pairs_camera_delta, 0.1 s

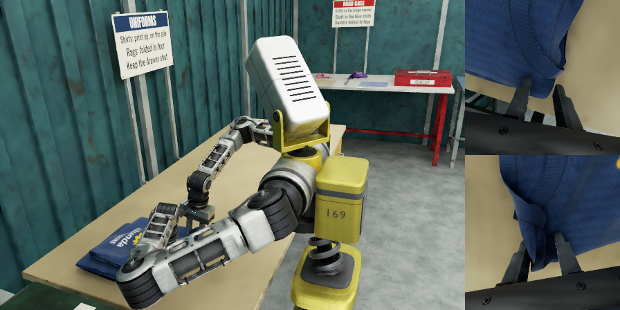R -130 272 1289, -12 89 44, -91 -28 31, 34. L -206 349 1115, -12 89 43, 91 28 -32, 32. Base. Camera 1620, -5 -93 -37

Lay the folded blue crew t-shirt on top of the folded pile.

R: position x=+10 y=+2 z=-4 rotation rx=-1.6 ry=+1.4 rz=-3.4 grip=-1 | L: position x=+8 y=+1 z=-3 rotation rx=-1.6 ry=+1.5 rz=-3.4
